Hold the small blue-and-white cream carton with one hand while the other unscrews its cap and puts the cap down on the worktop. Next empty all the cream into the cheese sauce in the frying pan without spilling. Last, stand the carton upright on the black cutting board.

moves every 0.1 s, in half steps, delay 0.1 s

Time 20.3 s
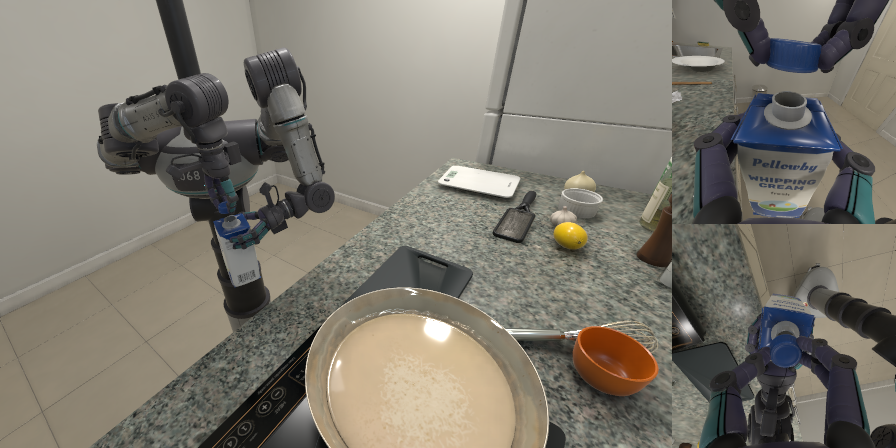C532 R450563371498600506430495572018t500485595i508515596m492515597e405537396 L450578372414516451450496586048t500531596i508472596m492472596e471519406

hold
R500498500498508498500 L513498489
R500496500498516496500 L529496476
R500496500500524494500 L546492458500498500500
R500496500500532494500 L559486447500494500500
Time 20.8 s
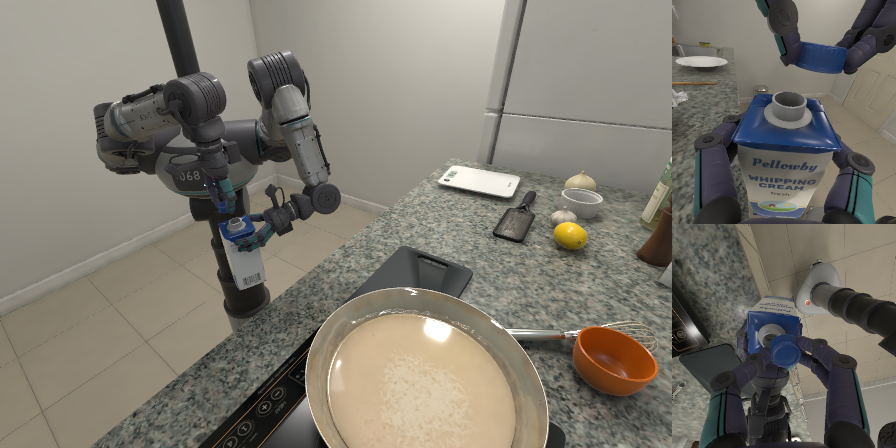C532 R450563371501600505438497579018t500485595i508515596m492515597e403536395 L455577367415516450449496586048t500531596i508472596m492472596e474521406

R500496500498536492500 L563474445498482500500e516504501
R500494502498536492500 L559462449498472498500
R498494502498536492500 L544454460498466498500
R498496502498538492500 L536454470498462498500
R498496502499538490500 L529456476498460498500
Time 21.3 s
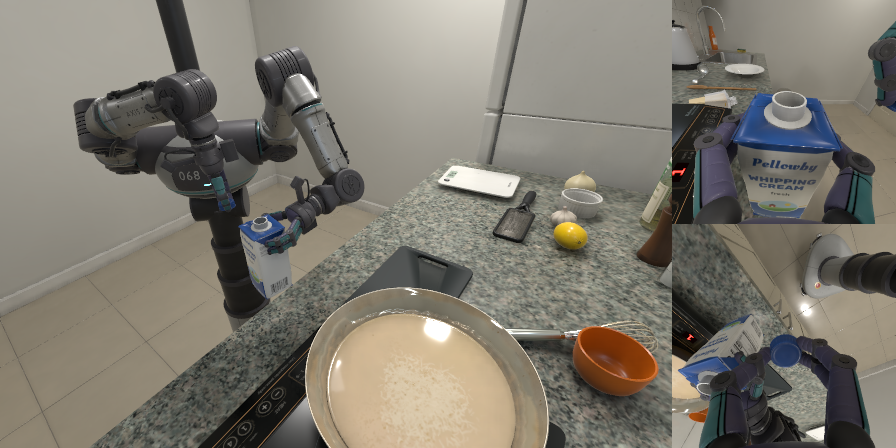C532 R451562371511599501472502596018t500485595i508515596m492515597e397533392 L470567353433516428427498568048t500531596i508472596m492472596e476518409

R498496500499536490500 L527456477498460498500
R500498498498536492500 L525454477498462496500
R502504496498536492500 L527456475498462496500e465478520
R503520488498536492500 L534460470496462496500e467486512
R505536478498536492500 L540464466496462496500e474492507
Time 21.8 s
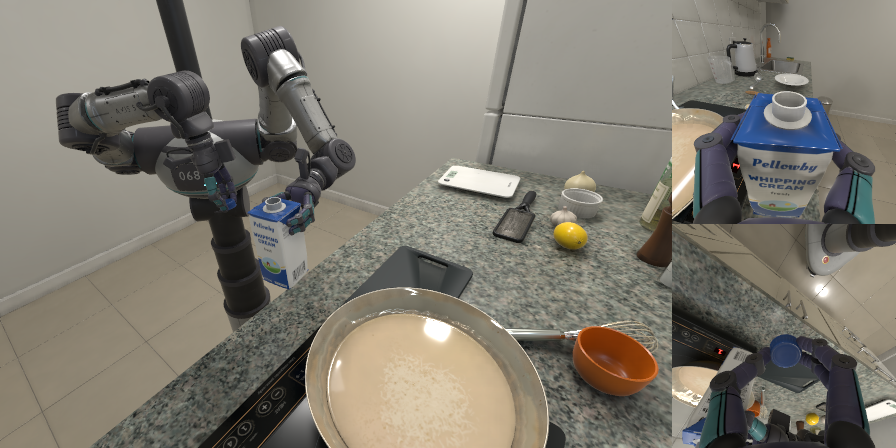C532 R451563370518598495502504600018t500485595i508515596m492515597e392532390 L478556347460516410409502541048t500531596i508472596m492472596e468511415

R510550468498536492500 L552472459498462492500e482502495
R512560465498536492500 L565480453499464490500e493512484
R512566463498536492500t500526485 L575490448499464488500
R512566463498536492500e509540486 L581494442501464486500
R512566463498538492500 L585496443501464484500
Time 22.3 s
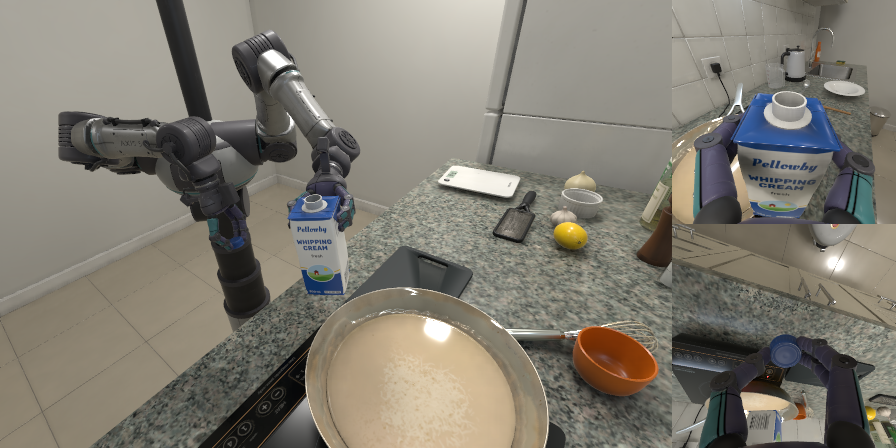C532 R454579360522597487536504593018t500485595i508515596m492515597e393540387 L497552333494517402401511509048t500531596i508472596m492472596e467515410

R512566461499538490500 L585496443499464484500
R512566463498536492500 L585496443499464486500
R512566463498536492500 L583498442501466484500
R512574465498534492500 L577498450503470480500
R510580470498528492500 L568500462503474474500
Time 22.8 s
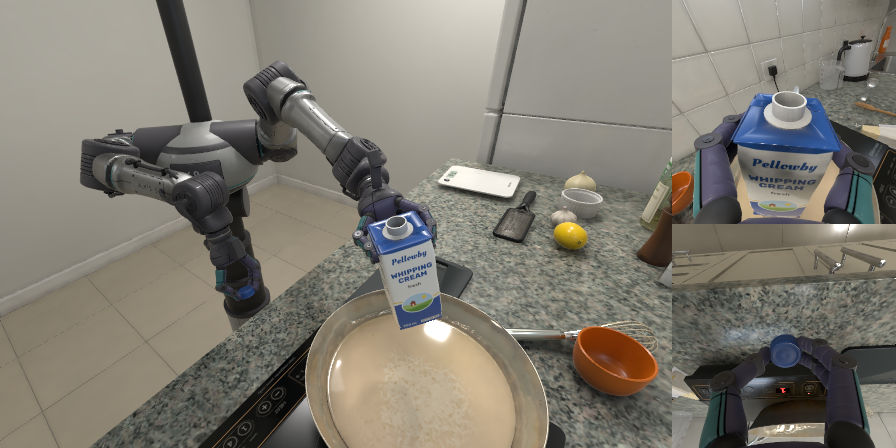C532 R457598350524595479565501576018t500485595i508515596m492515597e399552387 L519551318526516405406527478048t500531596i508472596m492472596e474528400

R505572482498518496500 L553502479506482468500
R502558492498508498500 L536504492508492464500
R500540498 L526504501510498462500
R500524500 L520506507512498463500
R500512502 L518506507512500467500
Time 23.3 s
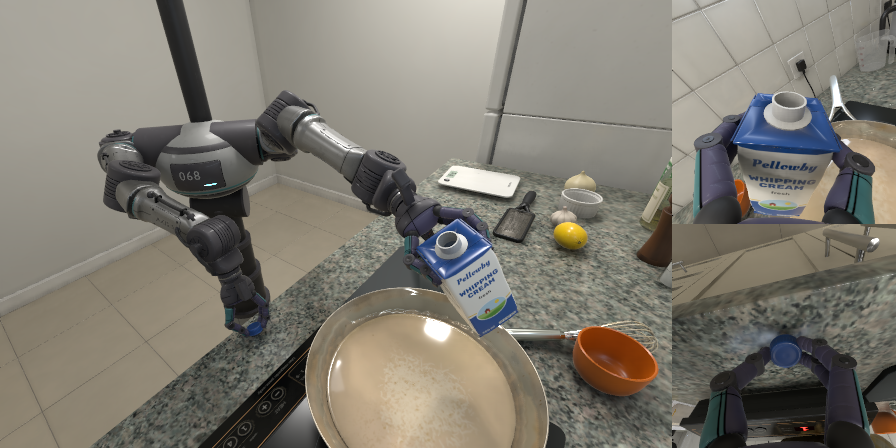C532 R458612347524594476571500570018t500485595i508515596m492515597e402561388 L530553316539512409422556474048t500531596i508472596m492472596e476538396

L516506507510500470500
L512504505507500476500
L506502502505500482500
L504500502503500490500
hold
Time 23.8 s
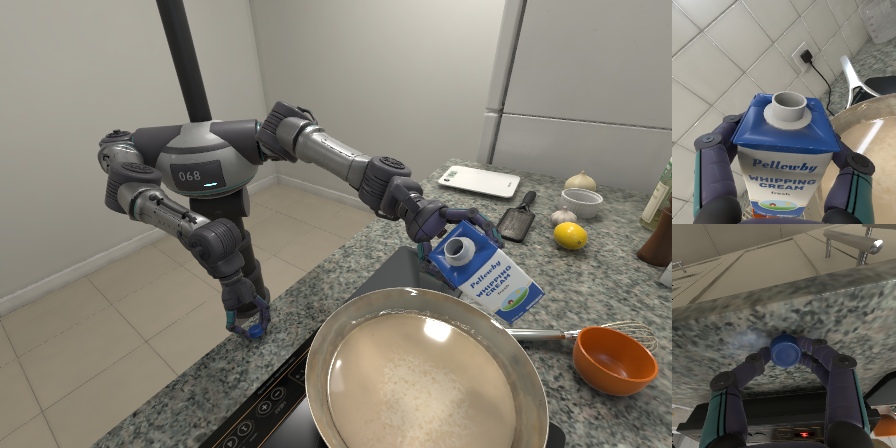C532 R458613347524594475571500570018t500485595i508515596m492515597e402561388 L533554317541510409434572478048t500531596i508472596m492472596e476541394

hold
hold
hold
hold
L498498502
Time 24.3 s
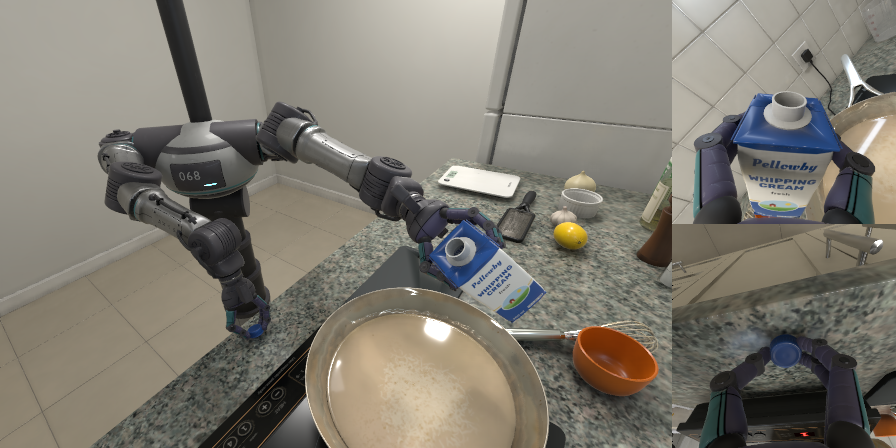C532 R458613347524594475571500570018t500485595i508515596m492515597e402561388 L533554317541510409434572478048t500531596i508472596m492472596e476541394

hold
hold
hold
Rt500514494i500487495m500487495 L502502502502500494500
Rt500499500i500499500m500499500 L502504502505498490500
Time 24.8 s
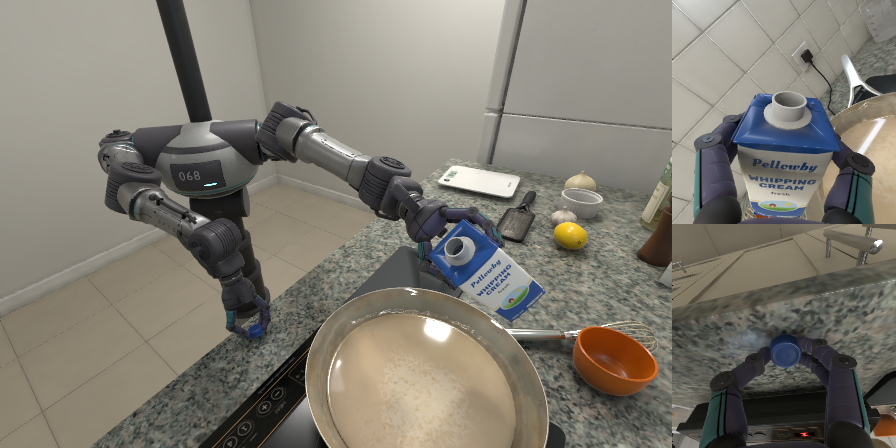C532 R458613347524594475571500570019t500485595i508515596m492515597e402561388 L533554317541510410435573479048t500531596i508472596m492472596e476541394

Ri500501500m500501500 L504508504507494486500
L504510504507490484500
Rt500501500i500501500m500501500 L502510506509486484500
Rt500500499i500501500m500501500 L502508506511484485500
Rt500496500i500505500m500505500 L504510506511480485500
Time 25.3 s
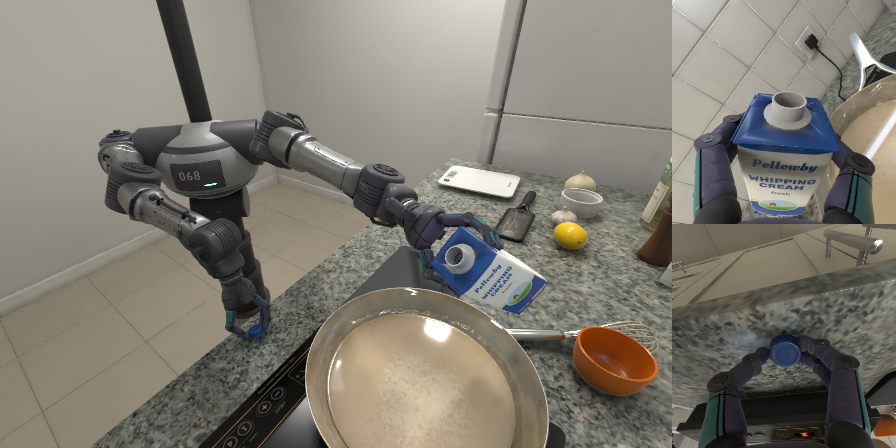C532 R458613347524594475571500570024t500482595i508518597m492518597e402561388 L534557318553511416449583479048t500531596i508472596m492472596e471544392

Rt500491500i500509500m500509500 L502510506511478485500
Ri500507500m500507500 L500512508513478485500
R498496500t500495501i500504500 L500514508513478485500
R498480502t500499500m500501500 L500516508515476485500
R496462504 L500516506517476487500
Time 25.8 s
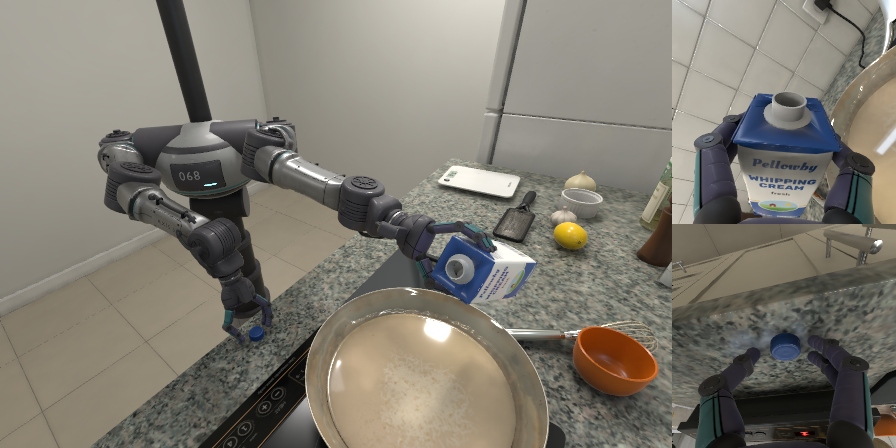C532 R458610347524594475571500570039t500475596i508525597m492525597e402560388 L534561320571512431466592481048t500531596i508472596m492472596e466551390

R486442507e473460485 L498518506517478487500
R474428507e459452480 L498520506517482485500
R458428504 L496522504519488483500e500510498
R442434503 L496522502519492483500
R430442500 L496518500517496483500
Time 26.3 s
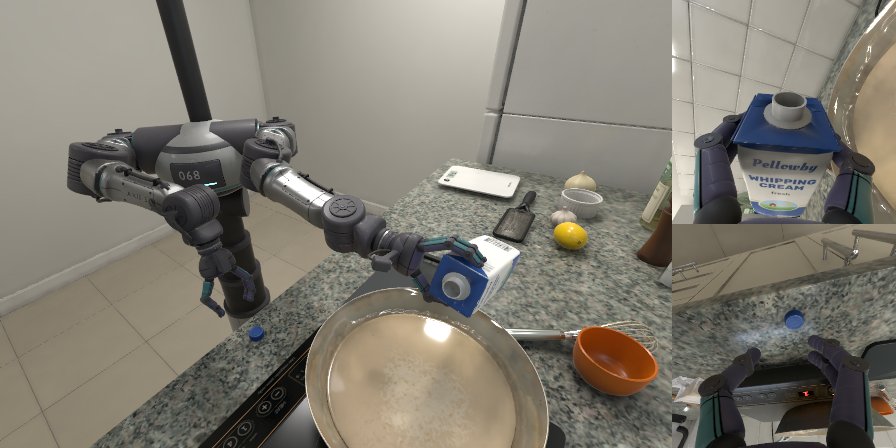C532 R447592348524594475571500570039t500475596i508525597m492525597e389546383 L534567321581511443482598493048t500531596i508472596m492472596e465554390

R424448498 L496516500517500485500
R422452498 L496512500517502485500t500467489
R422454500 L496512500515502485500
R422452500e425476508 L496508500515502485500
R422452498e429482510 L498506500515502487500
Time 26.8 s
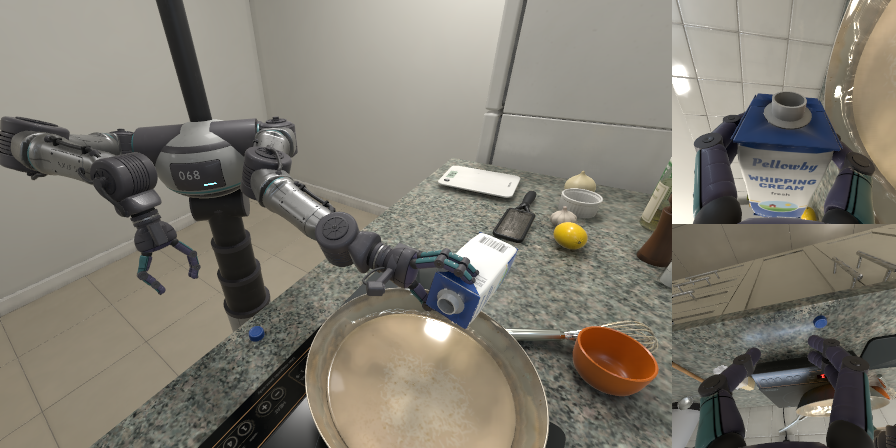C532 R428581348525594475571500570039t500475596i508525597m492525597e368536383 L533570321582508443494600506048t500531596i508472596m492472596e465558389

R422454498e433484514 L498502500517502485500
R428456498e441486517 L498498500517502485500
R442464499 L496498498515502485500
R458474498 L496498498515502485500
R478486499 L496498498515502485500
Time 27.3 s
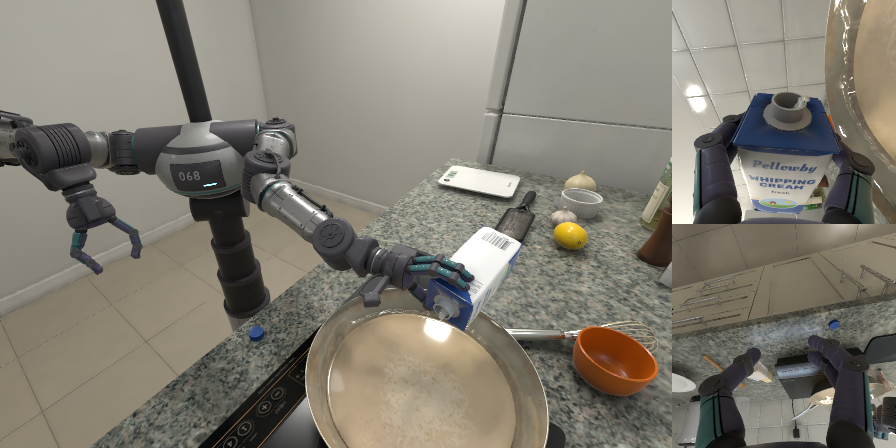C532 R411571347525594475571500570039t500475596i508525597m492525597e354533387 L532570320582505442508597521048t500531596i508472596m492472596e465559389

L496498498515502487500
L496498498517502487500
L496498500517502485500
L494496500515502485500
L494494498515502485500
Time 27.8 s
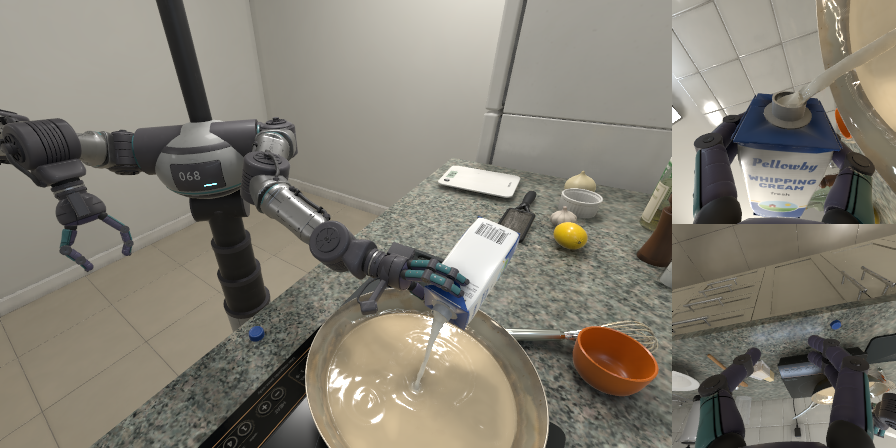C532 R411570347524594475571500570039t500475596i508525597m492525597e353533387 L531570320581503441522592534048t500531596i508472596m492472596e464560389

L494492496515502485500
L494492498515502485500
L494494498517502485500
L492494496519502483500
L492492496519502479500
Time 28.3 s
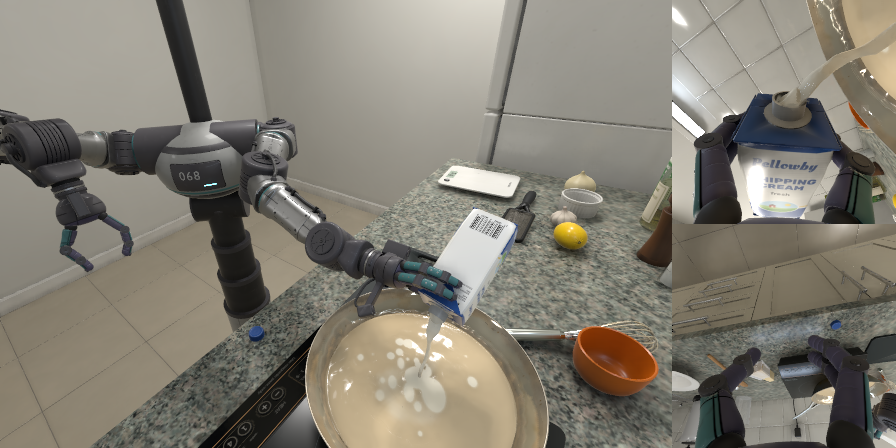C532 R411570347524594475571500570039t500475596i508525597m492525597e353533387 L529568318580499440537579548048t500531596i508472596m492472596e463560389

L490492495519502475500
L488492493521502473500
L488490493523502473500
L488492493523502473500
L486492493524502471500
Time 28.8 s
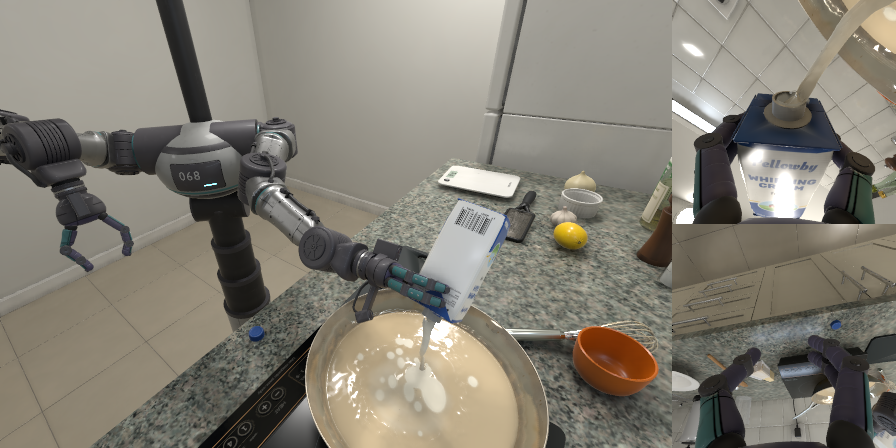C532 R411570347524594475571500570039t500475596i508525597m492525597e353533387 L527566317578493438554559561048t500531596i508472596m492472596e462561389

L486494493526502471500
L486494493526502471500
L486494493524502471500
L486494493524502471500
L486496491523500473500
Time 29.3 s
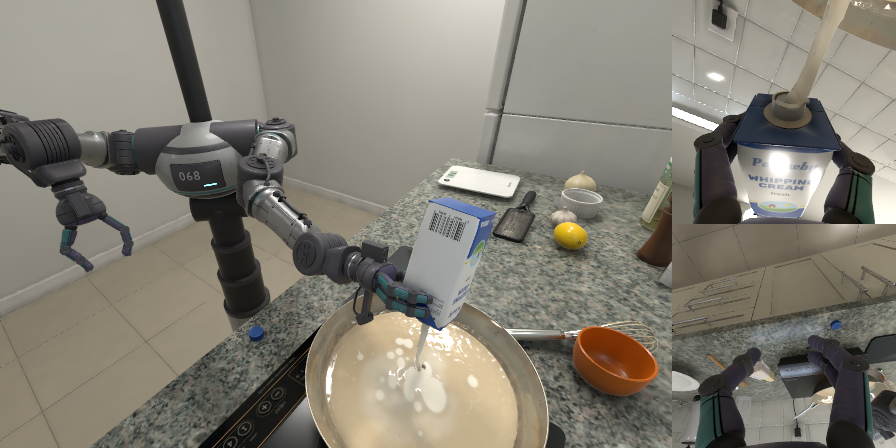C532 R411570347524594475571500570039t500475596i508525597m492525597e353533387 L523564315574487434566527570048t500531596i508472596m492472596e461562389

L486496491523500473500
L486496493523500473500
L488498493523500475500
L492500496515500485500
hold
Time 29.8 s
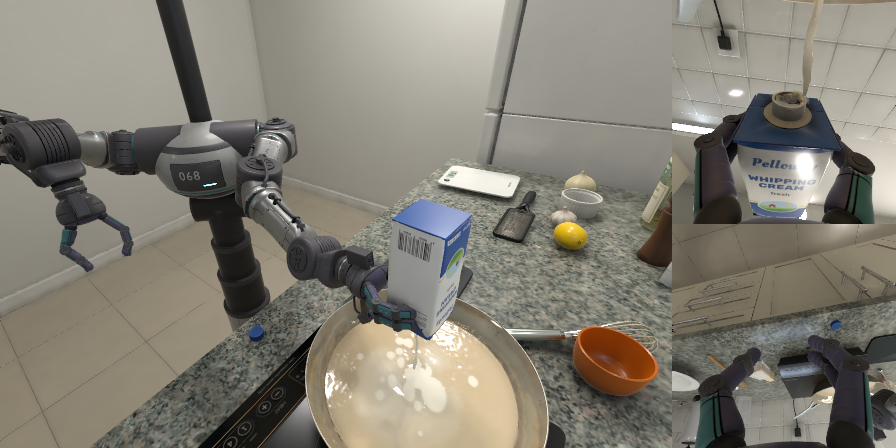C532 R411570347524594475571500570039t500475596i508525597m492525597e353533387 L520564313571485431569498572048t500531596i508472596m492472596e461562389

hold
hold
hold
hold
hold
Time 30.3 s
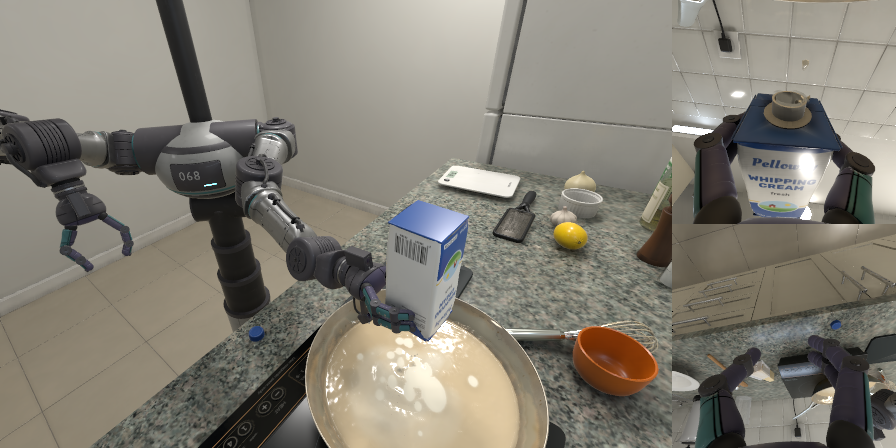C532 R411570347524594475571500570039t500475596i508525597m492525597e353533387 L519564313571485431569498572048t500531596i508472596m492472596e461562389

hold
hold
hold
hold
hold
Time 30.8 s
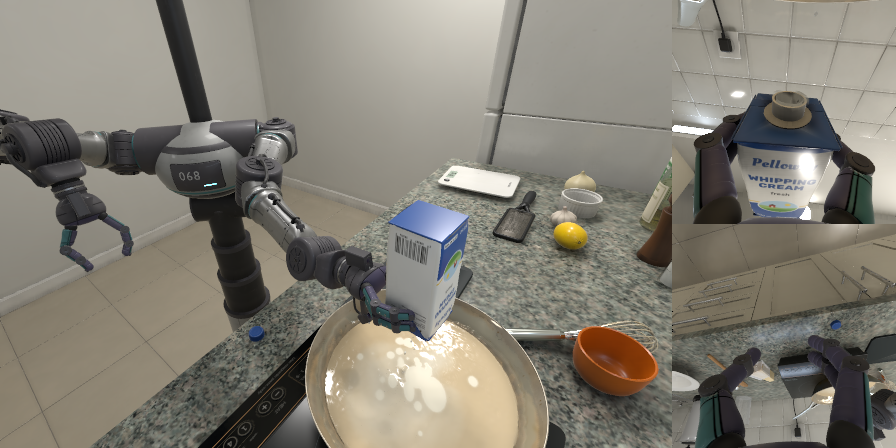C532 R411570347524594475571500570039t500475596i508525597m492525597e353533387 L519564313571485431569498572048t500531596i508472596m492472596e461562389

hold
hold
hold
hold
hold
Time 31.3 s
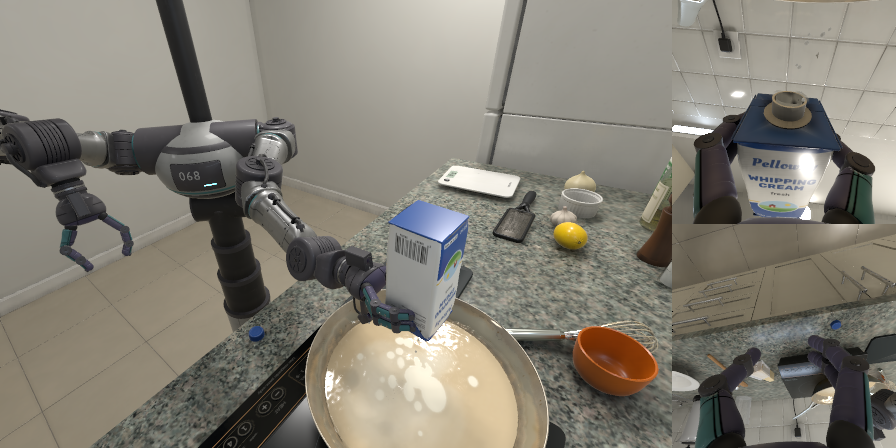C532 R411570347524594475571500570039t500475596i508525597m492525597e353533387 L519564313571485431569498572048t500531596i508472596m492472596e461562389

hold
hold
hold
hold
hold
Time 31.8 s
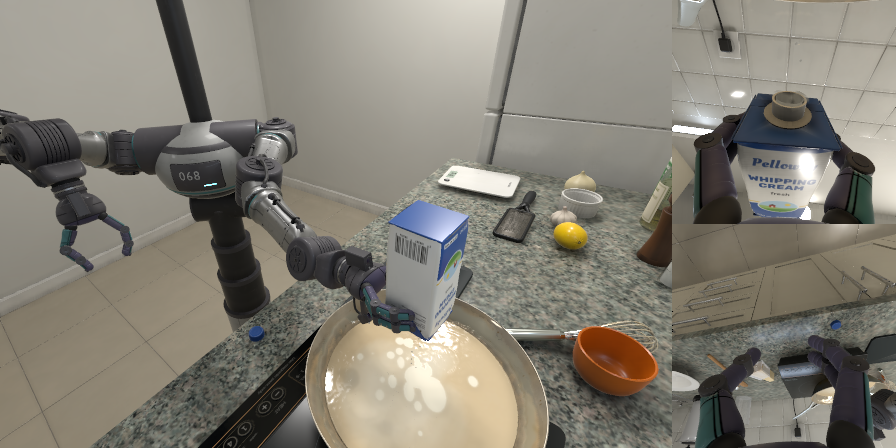C532 R411570347524594475571500570039t500475596i508525597m492525597e353533387 L519564313571485431569498572048t500531596i508472596m492472596e461562389

hold
hold
hold
hold
hold
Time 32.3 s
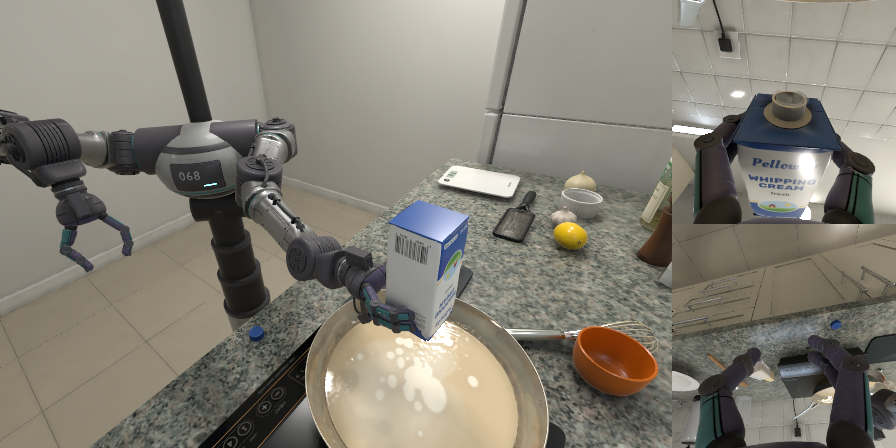C532 R411570347524594475571500570039t500475596i508525597m492525597e353533387 L519564313571485431569498572048t500531596i508472596m492472596e461562389

hold
hold
hold
hold
hold
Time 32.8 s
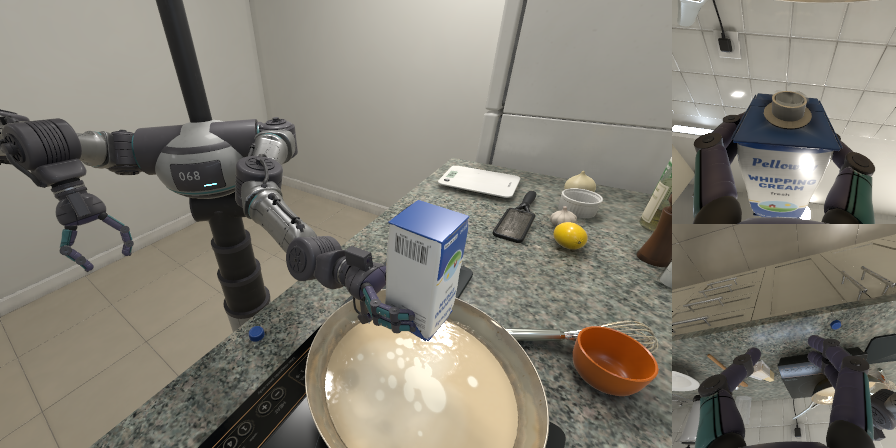C532 R411570347524594475571500570039t500475596i508525597m492525597e353533387 L519564313571485431569498572048t500531596i508472596m492472596e461562389

hold
hold
hold
hold
hold
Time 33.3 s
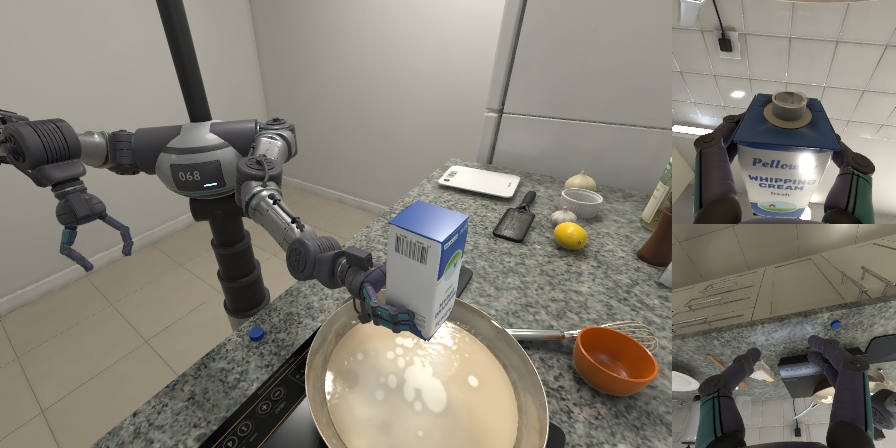C532 R411570347524594475571500570039t500475596i508525597m492525597e353533387 L519564313571485431569498572048t500531596i508472596m492472596e461562389

hold
hold
hold
hold
hold
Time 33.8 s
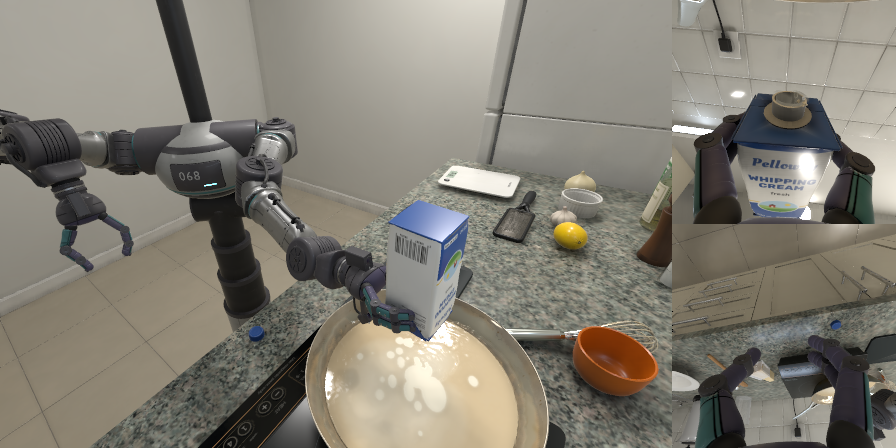C532 R411570347524594475571500570039t500475596i508525597m492525597e353533387 L519564313571485431569498572048t500531596i508472596m492472596e461562389

hold
hold
hold
hold
hold
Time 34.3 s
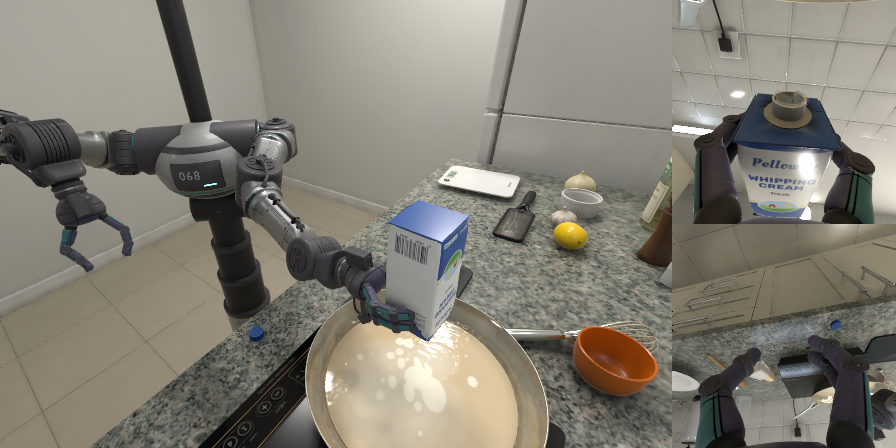C532 R411570347524594475571500570039t500475596i508525597m492525597e353533387 L519564313571485431569498572048t500531596i508472596m492472596e461562389

hold
Le502490498
Le504480498
Re500494500 Le510476501
Le514474501
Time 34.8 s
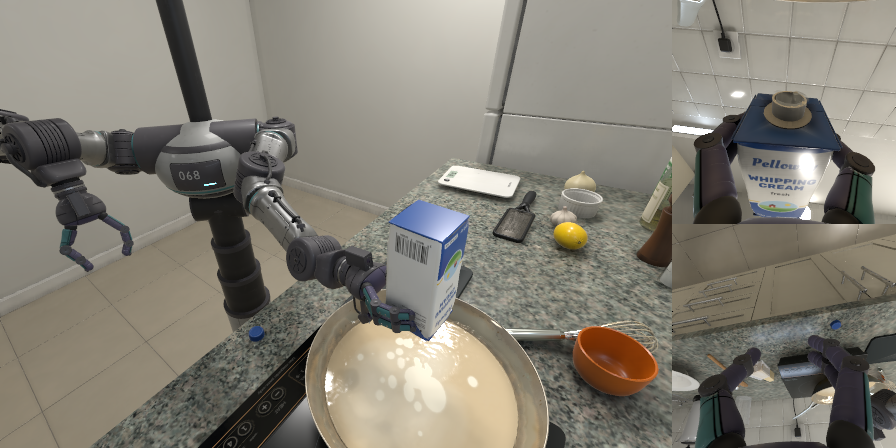C532 R411570347524594475571500570039t500475596i508525597m492525597e353532387 L520564313571485431569498572048t500531596i508472596m492472596e462559389

Le516474503
Le518476503
Le520480503
Le522482503
Le524482505
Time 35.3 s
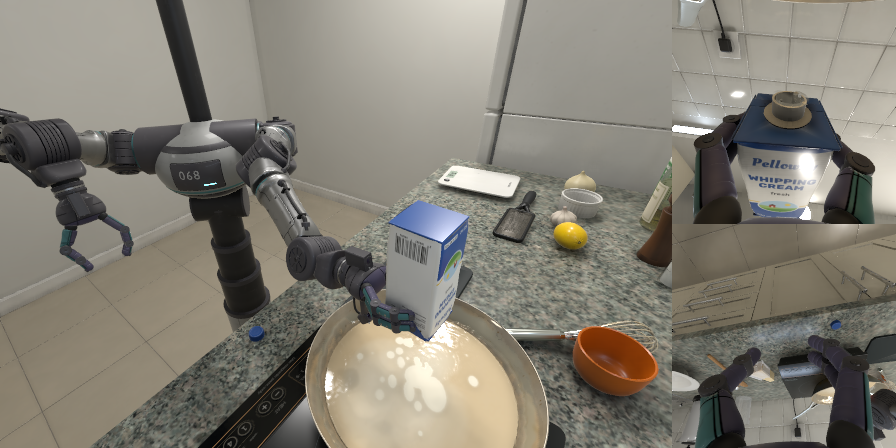C532 R411570347524594475571500570039t500475596i508525597m492525597e353533388 L519564313571485431569498572048t500531596i508472596m492472596e467553390

Le526484507
Le528488508
Le530492506
Le530492510
Le532496510
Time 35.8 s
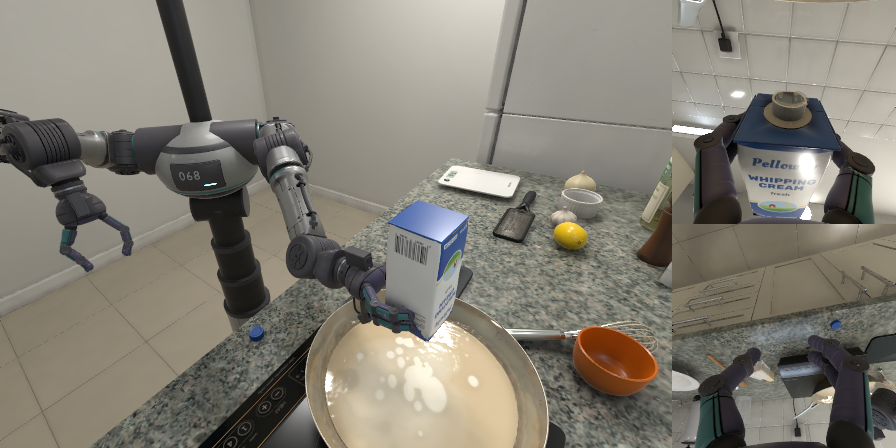C532 R411570347524594475571500570039t500475596i508525597m492525597e353533388 L520564313571485431569498572048t500531596i508472596m492472596e475550392

L502500504489502509500
L506502506477502523500
L510506509462502538500
L513506513447504551500
L515510515441506561500
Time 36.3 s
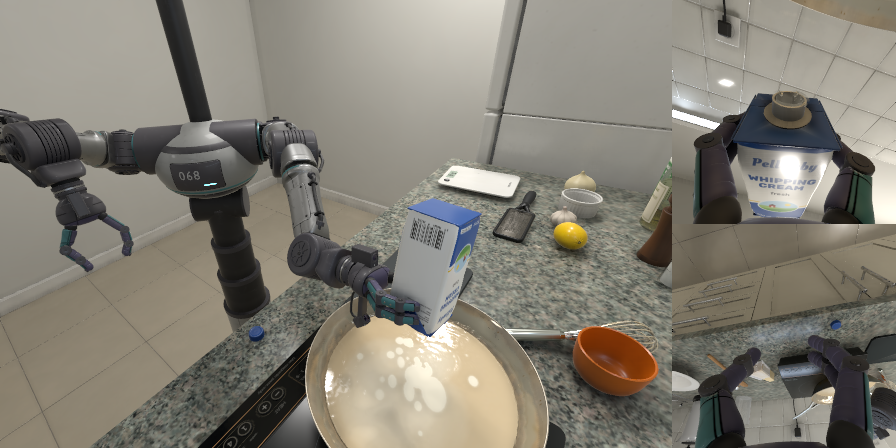C532 R411570347524594475571500570039t500475596i508525597m492525597e353533388 L522565314574486434566535566048t500531596i508472596m492472596e479549393

L513514513438506565500
L511514511440506565500
L511516511440508565500
L510514509440510565500
L508510504442510567500
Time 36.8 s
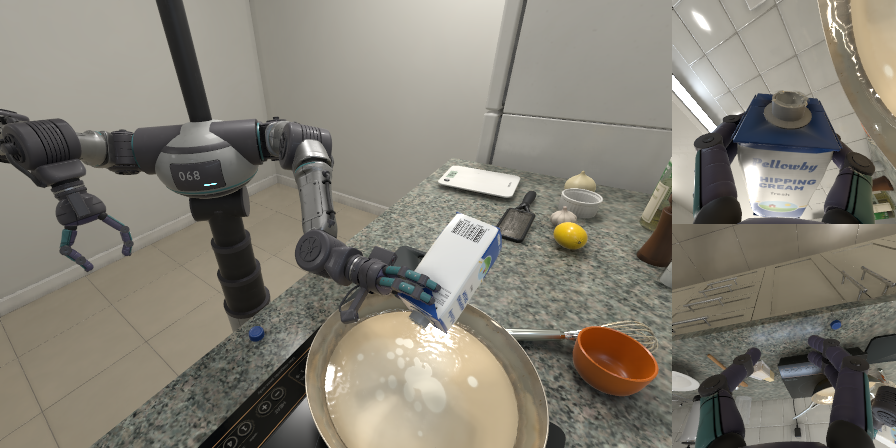C532 R411570347524594475571500570039t500475596i508525597m492525597e353533388 L525569317575495434528593525048t500531596i508472596m492472596e485548395

L502490500444510569500
L496470498446512569500
L486452493446512569500
L480440491448512571500e525474523
L475438489450510571500
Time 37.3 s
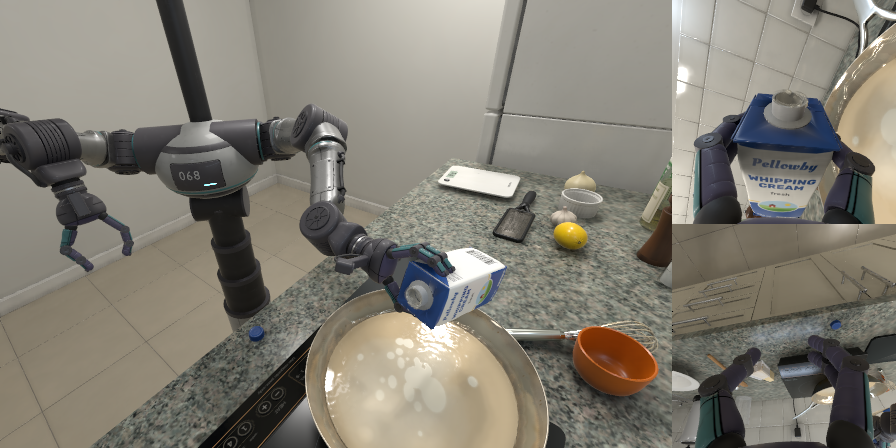C532 R411570347524594475571500570039t500475596i508525597m492525597e353533388 L523561316567507426465591476048t500531596i508472596m492472596e491542401

L471444486450508573500
L470458492452506574500
L472472504454502572500
L492486540465498556500
L516496577476498535500
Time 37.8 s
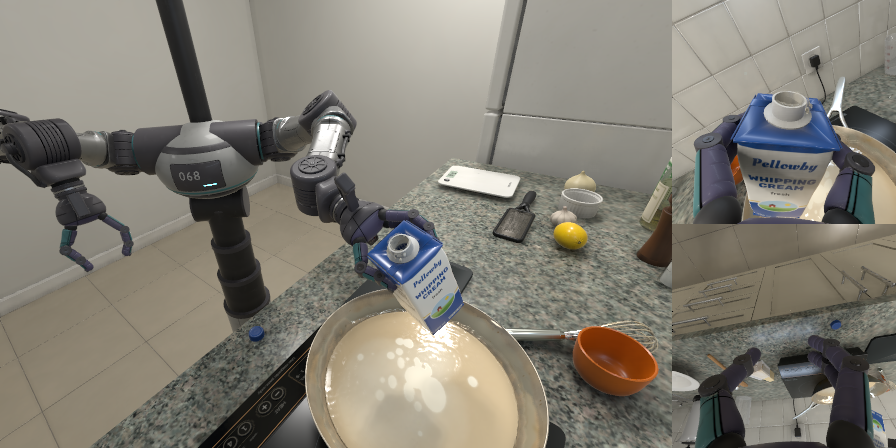C532 R411570347524594476571500570039t500475596i508525597m492525597e353533388 L517551319557515419420533449048t500531596i508472596m492472596e497538407

L531500598485498521500
L533502602489498517500
L533504602489498517500e567528598
L533504602489498515500e561546601
L533504602491498516500
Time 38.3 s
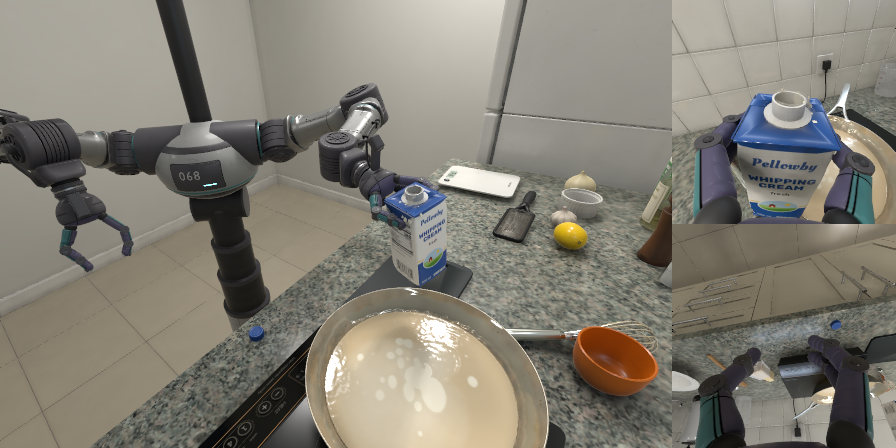C532 R411570347524594476571500570039t500475596i508525597m492525597e353533388 L525552344557514419418515445048t500531596i508472596m492472596e516542432

L533508600491498516500
L525530587491496514500
L520556571493496512500
L513580549496496506500
L504596530498494502500
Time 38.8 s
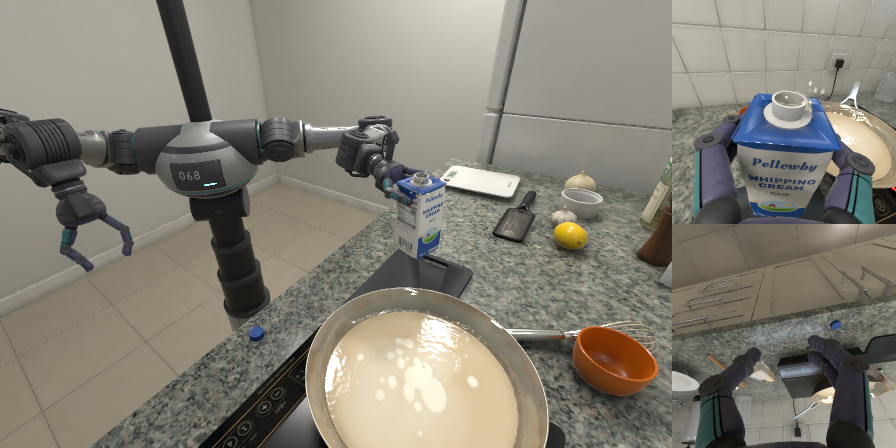C532 R411570347524594475571500570039t500475596i508525597m492525597e353533388 L531563365557515419418502442048t500531596i508472596m492472596e521564453

L501600520
L499594516
L499574512500498500500
L502554508
L502536506
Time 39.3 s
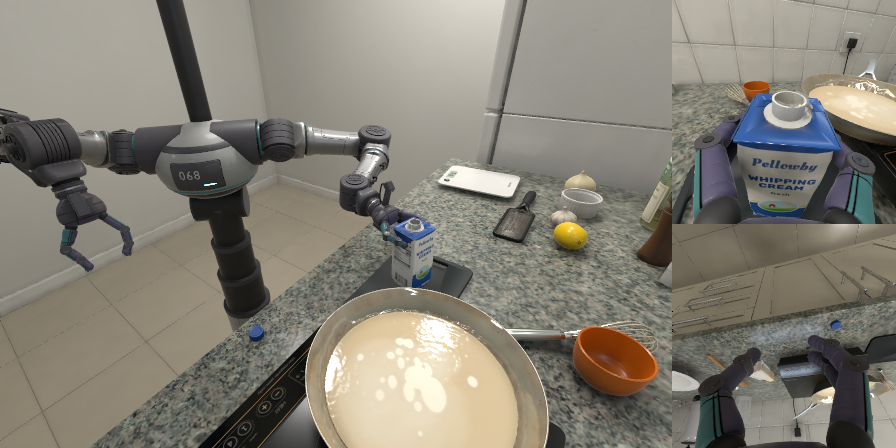C532 R411570347524594475571500570039t500475596i508525597m492525597e353533388 L531585369559515421420502440048t500531596i508472596m492472596e520568456

L500524504
L500512502
hold
hold
hold
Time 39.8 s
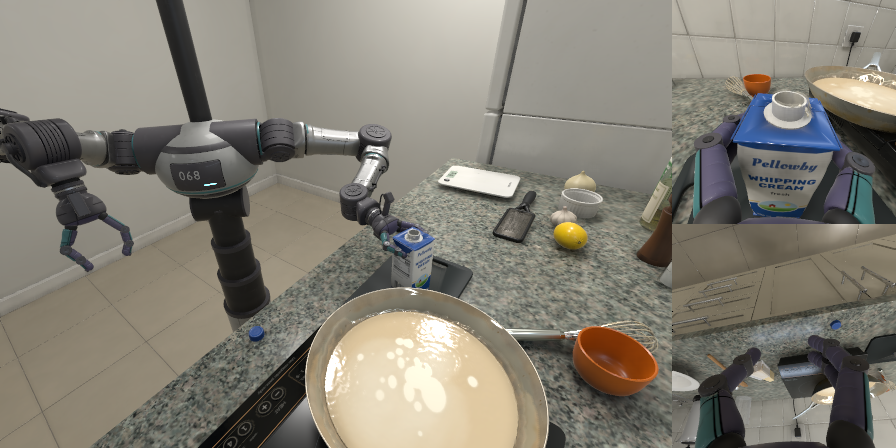C532 R411570347524594475571500570039t500475596i508525597m492525597e353533388 L531588370559515421420502440048t500531596i508472596m492472596e521568456

hold
hold
hold
hold
hold
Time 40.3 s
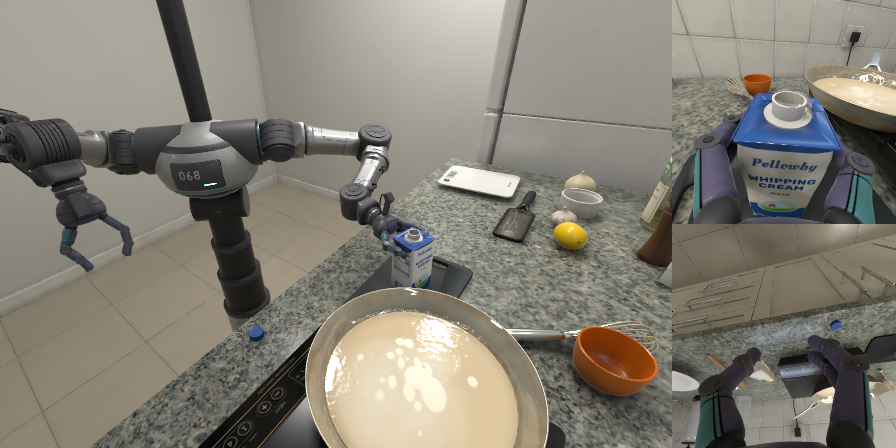C532 R411570347524594475571500570039t500475596i508525597m492525597e353533388 L531588370559515421420502440048t500531596i508472596m492472596e521568456

Lt500473493i500522495m500522495
Lt500489499i500509499m500509499
Lt500501500i500500501m500500501
Li500499500m500499500
hold
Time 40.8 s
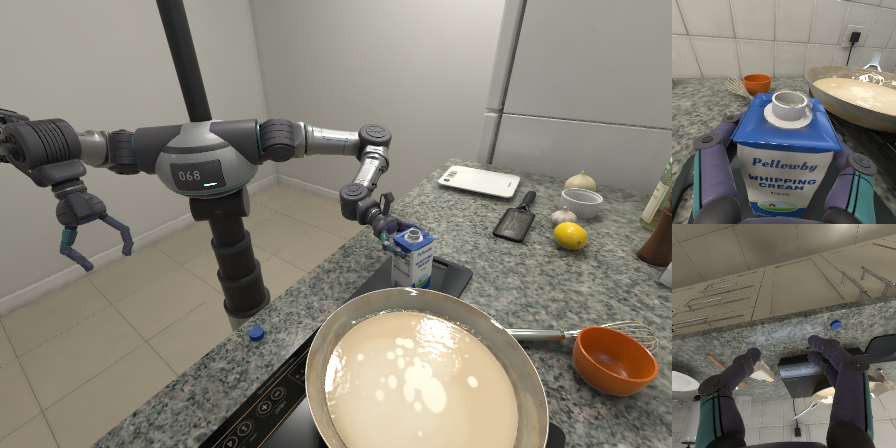C532 R411570347524594475571500570039t500475596i508525597m492525597e353533388 L531588370559515421420502440053t500533596i508470597m492469597e521568456

Lt500499500i500499500m500500499
Lt500502500i500498500m500498500
Lt500506500i500493500m500494500
Lt500509500i500491500m500490500
Lt500510500i500489500m500489500
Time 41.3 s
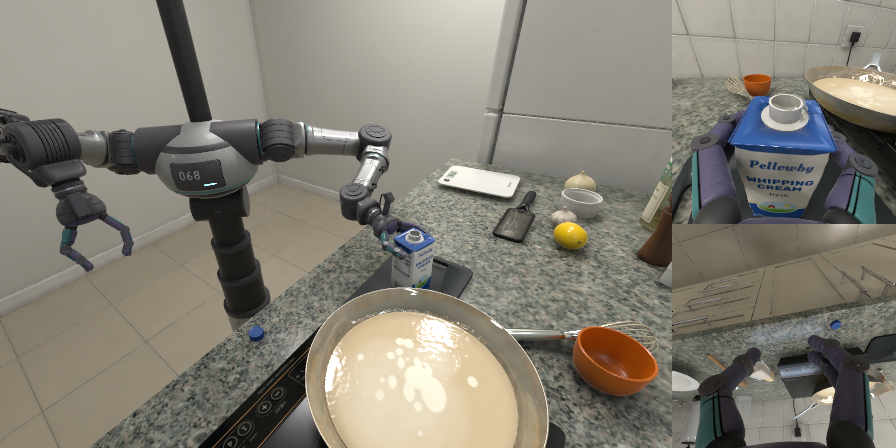C532 R411570347524594475571500570039t500475596i508525597m492525597e353533388 L531588370559515421420502440063t500538596i508464597m492464597e521568456

Lt500508501i500489500m500489500
Lt500506500
hold
hold
Lt500501500
